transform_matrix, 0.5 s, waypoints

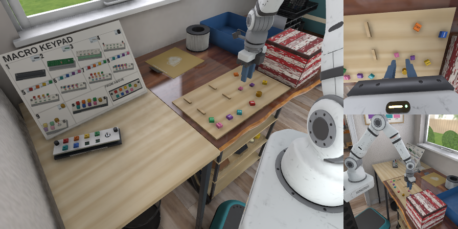R 311 -405 70, -1 1 -100, -37 -93 0, 26. Base. Camera 202 366 577, 37 -61 -70, -87 -49 -4
matrix: 0.928 -0.373 -0.013 0.311 -0.373 -0.928 0.006 -0.405 -0.015 -0.001 -1.000 0.070; gripper: 0.026
base: 0.000 0.000 0.000

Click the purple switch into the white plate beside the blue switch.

matrix: 0.937 -0.349 0.003 0.287 -0.349 -0.937 -0.011 -0.441 0.007 0.010 -1.000 0.046
